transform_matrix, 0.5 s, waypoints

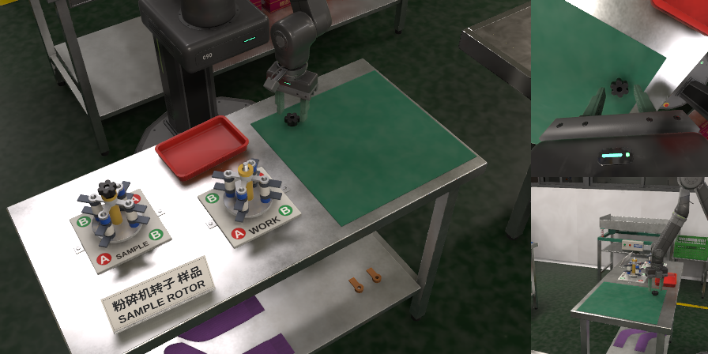R 461 0 749, -1 0 -100, -87 -49 0, 52. Base. Camera 1450 -664 1802, -59 35 -73, 54 84 -3
matrix: 0.488 -0.873 -0.006 0.461 -0.873 -0.488 0.001 0.000 -0.004 0.005 -1.000 0.749; gripper: 0.052
base: 0.000 0.000 0.000

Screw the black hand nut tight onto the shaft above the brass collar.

matrix: 0.488 -0.873 -0.006 0.461 -0.873 -0.488 0.001 0.000 -0.004 0.005 -1.000 0.728
